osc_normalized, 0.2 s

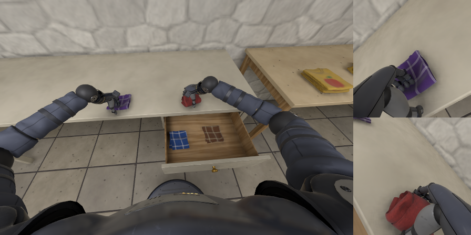R 622 -129 819, 3 1 -100, 90 43 4, 90, tips 15 -5 125, 21 99 126, 4 101 125, -13 100 121, -28 100 104. L 592 307 818, -8 0 -100, -100 -1 8, 51, tips 15 -15 124, 21 -81 125, 4 -81 125, -13 -78 121, -27 -80 109. Base. Head -5 55. Camera 122 -6 1355, 57 -5 -82, -9 -100 0

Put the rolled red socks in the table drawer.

[0.000, 0.000, 0.000, 0.000, 0.000, 0.000, -0.82, 0.001, -0.016, -0.004, 0.000, 0.000, 0.000, 0.000, 0.000, 0.000, 0.000, -0.021, 0.001, 0.000, -0.009, 0.005, -0.088, 0.001, -0.003, 0.001, -0.008, -0.001, 0.03, 0.000, -0.008, 0.000, 0.000, 0.011, 0.000, 0.000, 0.011, -0.001, 0.000, 0.007, 0.000, 0.000, 0.000, 0.000, 0.000, 0.000, 0.000, 0.000, 0.000]
